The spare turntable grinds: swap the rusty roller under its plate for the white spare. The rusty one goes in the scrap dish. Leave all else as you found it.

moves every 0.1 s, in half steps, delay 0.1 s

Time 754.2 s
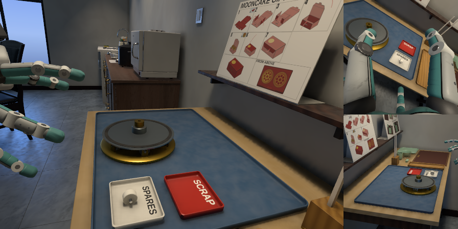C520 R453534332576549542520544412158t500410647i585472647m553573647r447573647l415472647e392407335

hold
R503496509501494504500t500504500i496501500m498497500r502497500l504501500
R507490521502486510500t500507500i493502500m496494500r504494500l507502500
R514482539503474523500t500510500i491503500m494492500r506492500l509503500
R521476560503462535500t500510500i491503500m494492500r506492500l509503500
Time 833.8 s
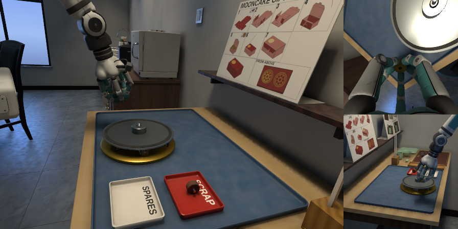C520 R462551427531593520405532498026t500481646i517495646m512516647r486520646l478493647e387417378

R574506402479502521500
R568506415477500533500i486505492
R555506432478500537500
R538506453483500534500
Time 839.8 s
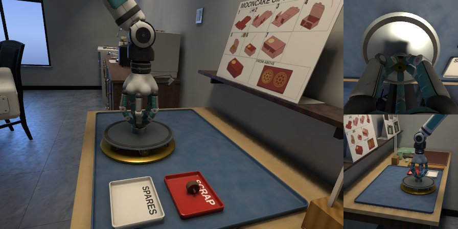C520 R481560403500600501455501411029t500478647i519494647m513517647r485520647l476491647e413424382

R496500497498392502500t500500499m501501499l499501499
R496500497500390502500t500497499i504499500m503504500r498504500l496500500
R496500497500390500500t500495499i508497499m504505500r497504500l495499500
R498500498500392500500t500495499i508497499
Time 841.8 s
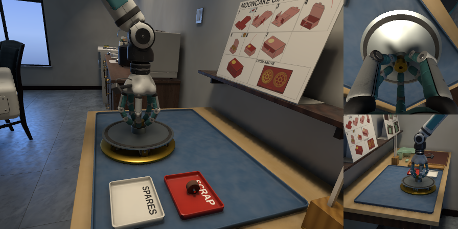C520 R480561403500600500472500596040t500472646i527491647m516522646r484523647l473491646e413425382

R498498500500394500500t500502500i497501500m498498500r502497500l503501500
R498498500500394500500t500504500i495502500m497497500r503496500l504502500
R498498498500404500500t500504500m497497500r503496500l504502500
R500498498500442498500t500504500i495502500m497496500r503495500l505502500
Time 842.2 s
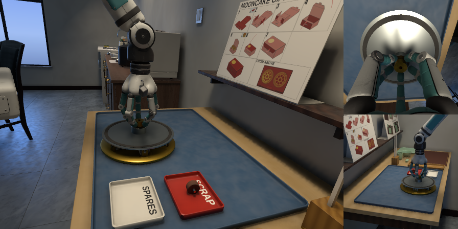C520 R480561403500600500413500549034t500475646i524492647m515521646r485520647l476492647e413425383

Rt500504500i495502500m498496500r503495500l505501500
R498498498500498500500t500504500i495502500m498496500r501499499l505501500
R498500498t500501500i498500499m500499499r502498498l501500499
R498500498500510500500t500504498i492502496m496494497r506492496l508503496
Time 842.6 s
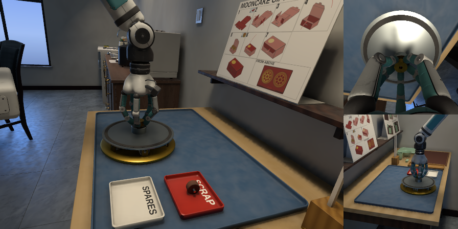C520 R480561403500600500406500534029t500478647i521494648m513518647r486519648l479493648e413425382

R498500498500548500500t500508495i486504492m492489493r510486492l514505492
R498500498502584500500t500511494i482506490m489486491r512483490l518506490
R498498498502602500500r511484490l517505491
R498498498500606500500
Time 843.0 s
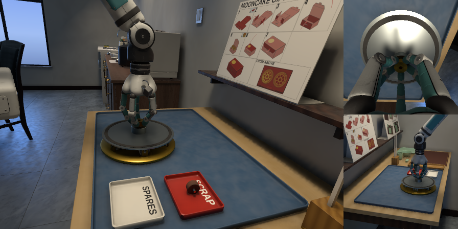C520 R480561403500600500428500569026t500479646i520494647m512517646r488518647l480494646e413425382

R498498498500606500500i483506491r510484490
R498498498500606500500
R498498498500608500500
R498498498500608500500
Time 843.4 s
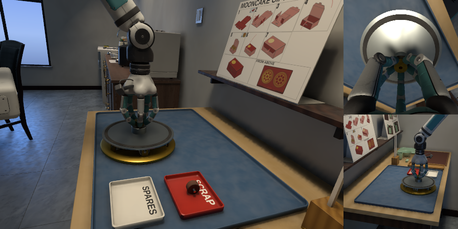C520 R480561403500600500497500600026t500479646i520494647m512517646r488518647l480493646e413425382

R498498498500606500500
R500498498500606500500
R500498498500606500500
R498498498500606500500m490488492r509484491
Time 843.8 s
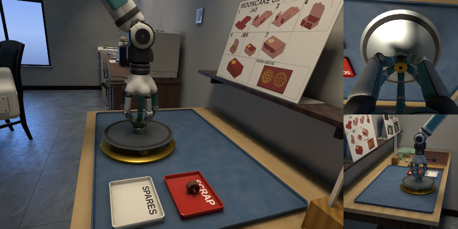C520 R480561403500600500568500573026t500479646i520494647m512517646r488518647l480493646e413425383

R498498498500606500500
R498498498500606500500
R498498498500606500500
R498498498500608500500
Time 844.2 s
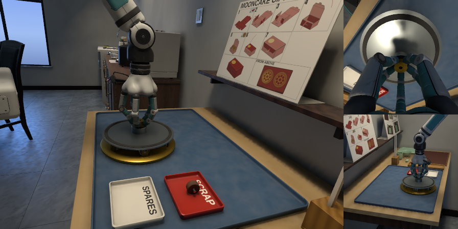C520 R480561403500600499600500504026t500479646i520494647m512517646r488517647l480493646e413425383

R498498498500608500500
R498498498500606500500
R498498498500606500500
R498498498500606500500
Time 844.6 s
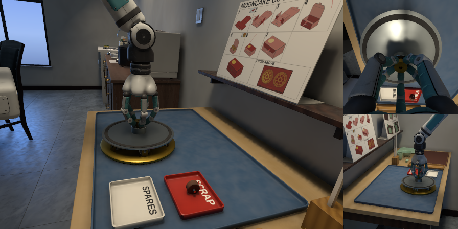C520 R480561403499600500574500433026t500479646i520494647m512517646r488517647l480493646e413425383

R498498498500606498500
R498498498500606498500
R498498498500606500500
R498498498502608500500r508484491l516507492
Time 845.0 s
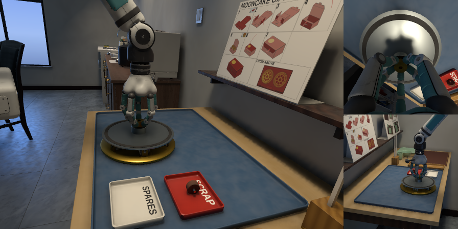C520 R480561403500600500505500400026t500479646i520494647m512517646r488517647l480493646e413425383

R498498498500608500500
R498498498500606500500
R498498498500606500500
R498498498500580500500t500505498i491503496m495494497r504492496l508503496
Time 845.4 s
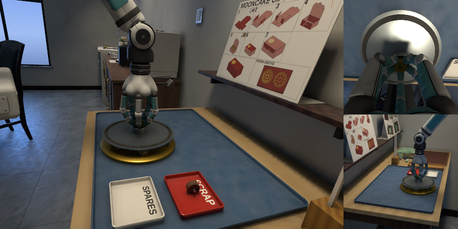C520 R480561403500600500433500426026t500479646i520494647m512517646r487517647l480493647e413425382

R498498498500532500500t500499500i500500501m500499500r501500500l501500500
R498498498500478500500i501500500m501500500r500501500l499500500
R498500498500432500500m500501500
R498500500500404500500t500500499i500500499m501501499r500501499l499501499
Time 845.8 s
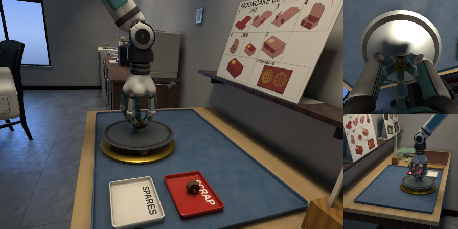C520 R480561403500600500425500433029t500477646i522493648m513518647r487518647l478492647e413425382

R498500500500394500500t500499499i501499499r499501499l499501499
R498498498500392500500t500495500i505498500m503504500r497504500l495499500
R500498498500394500500t500494500i506497499m504504500r497504500
R500498498500394500500t500496501i504498500m503503501l496499500
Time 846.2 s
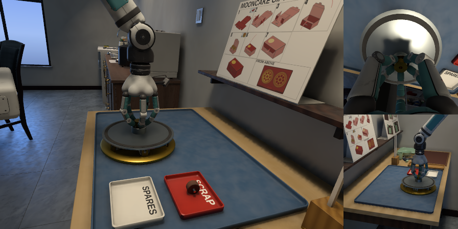C520 R480561403499600500493500400035t500474646i524492647m515520646r485520647l476492647e413425383

R498498500500394500500t500499501
R498498500502394500500m500501500
R500498498502394500500t500501500i499500500
R500498498500394500500
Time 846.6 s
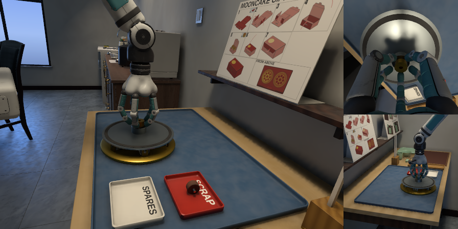C520 R480561403499600500565500424040t500472647i527491647m517522647r484522647l473491647e413425383

R498498498500394500500
R498498500500394500500
R498498498500394500500
R498498498500394500500
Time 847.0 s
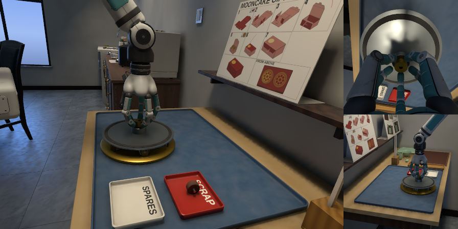C520 R480561403500600500600500492040t500472647i526491647m516523646r484523647l473491647e413425383

R498500498500394500500
R500500498500394500500
R498498500500394500500
R498498500500394500500
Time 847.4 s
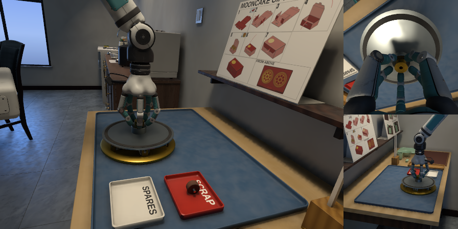C520 R480561403500600499577500564040t500472647i526491647m516523646r484523647l473491647e413425383

R498498498500394500500
R498498498500394500500
R498498498500394500500
R498498498500392500500
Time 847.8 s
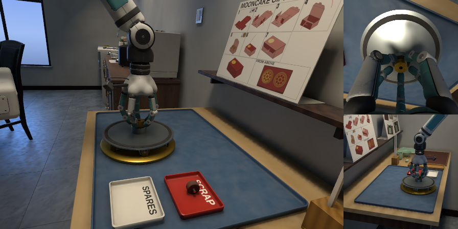C520 R480561403500600500510500600040t500472647i526491647m516523646r484523647l473491647e413425383

R498498498500394500500t500504500i497501500m498498500r502497500l503501500
R498498500500394500500t500505500i495502500m498496500r503496500l505501500
R498500500500406500500t500505500m498496500r503496500
R500500498500446500500t500505500i495502500m497496500r503496500l505502500
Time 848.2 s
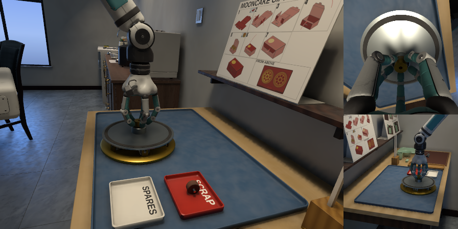C520 R480561403500600500437500578033t500476647i523492647m515521646r485520647l476492647e413425383

R500498498500482500500t500505500i495502500m497496500r503496500l505502500
Rt500500499i498501500m497496500r500499500l505502500
Rt500502499i497501499m498498499r503496498l503501499
R498500498500514500500t500507496i490503494m495493495r507491494l509503494
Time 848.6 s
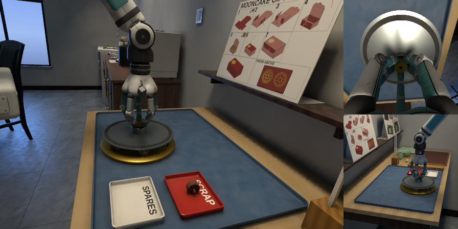C520 R480561403500600500426500567029t500478647i521493648m513518647r486519648l479493648e413425383

R498500498500552500500t500512495i484505491m491488492r510486491l515505491
R498498498500588500500t500513494i483505490m490487491r511485490l517505490
R498498498500604500500l516505491
R498498500500606500500
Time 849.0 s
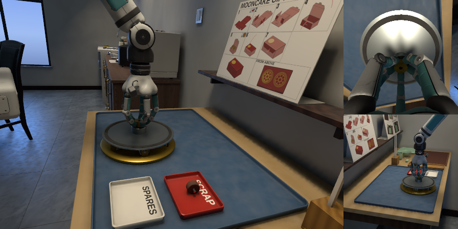C520 R480561403500600500462500592026t500480646i520494646m513517646r488518647l480494646e413425383

R498498500500606500500
R498498498500606498500r510485491
R498498498500606498500
R500498498500606500500
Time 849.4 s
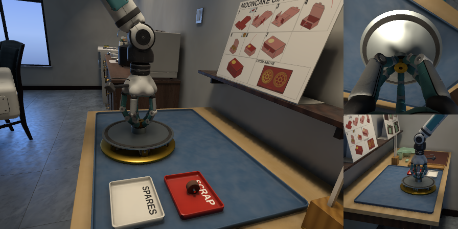C520 R480562403500600499538500593026t500480646i520494646m513517646r488518647l480494646e413425383

R500498498502608500500
R500498498502608500500
R500498498500606500500
R500498498500606500500
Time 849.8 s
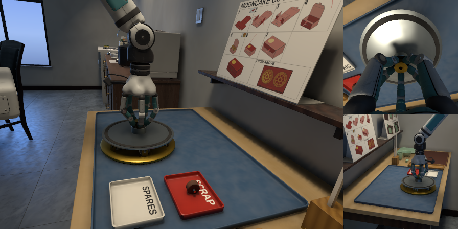C520 R480562403500600500592500539026t500480646i520494646m513517646r488518646l480494646e414425383

R500498498500606500500
R500498498500606500500m489488492r509485491l515504492
R500498498500606500500
R498498498500606498500
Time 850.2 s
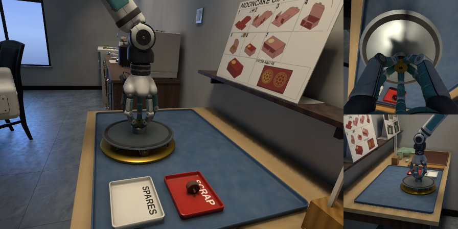C520 R480562403499600500593501463026t500480646i520494646m513517646r488518646l480493646e414425383

R498498498500608498500
R498498498500606500500
R498498498500606500500
R498498498500606500500
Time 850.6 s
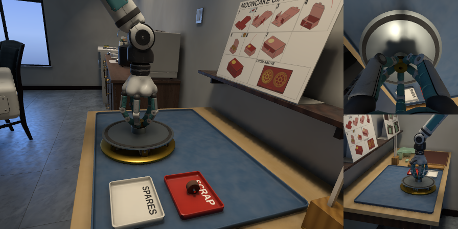C520 R480562403500600500540500409026t500480646i520494646m513517646r487518646l480493646e414425383

R498498498500606500500
R498498498500606500500
R498498498500606500500
R498498498500608500500
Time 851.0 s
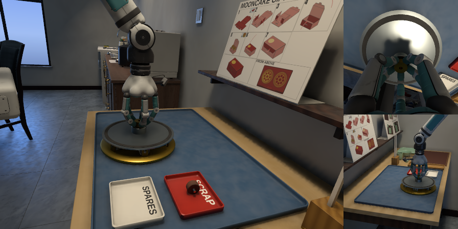C520 R480562403500600500464500407026t500480646i520494646m513517646r487518646l480493646e413425383

R498498498500602500500t500510495i487504493m492490493r507488493l512504493
R498498498500562500500t500504499i495501498m497496498r503495498l505502498
R498498498500512500500t500499500i501500500m501500500r500501500l499500500
R498498498500458500500m500501500
